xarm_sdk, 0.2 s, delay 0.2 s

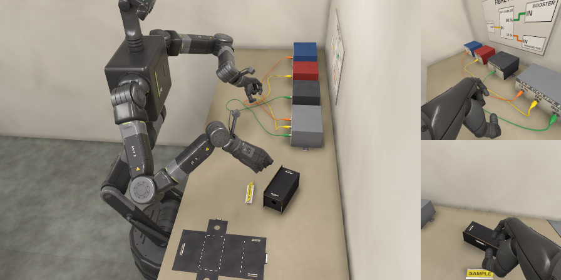R 470 -289 173, 14 40 -91, 94 -34 0, 12, tips 17 28 106, 18 66 107, 6 44 74, -10 40 66, -22 39 60. L 449 171 146, 39 -16 -91, -37 -93 0, 27, tips 16 -18 107, 16 -76 107, 7 -44 74, -10 -41 66, -21 -40 59. Base. Camera 505 -1314 1112, -15 76 -63, 99 14 -7
right.set_servo_cartesian([470.1, -288.8, 172.9, -180.0, -25.0, 70.0])
right.set_gripper_position(104)
right.move_thumb(17.4, 28.0, 106.1)
right.move_index(17.6, 65.9, 107.4)
right.move_middle(6.0, 43.7, 74.3)
right.move_ring(-9.9, 40.4, 65.9)
right.move_little(-21.5, 39.1, 59.5)
left.set_servo_cartesian([448.9, 171.0, 146.1, -180.0, -25.0, -21.8])
left.set_gripper_position(237)
left.move_thumb(15.8, -18.2, 106.7)
left.move_index(16.1, -76.0, 107.5)
left.move_middle(6.6, -43.7, 74.1)
left.move_ring(-10.3, -40.7, 65.8)
left.move_little(-21.2, -39.5, 59.2)
base.move(0.0, 0.0, 0.0)

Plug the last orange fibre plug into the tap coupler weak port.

finish()
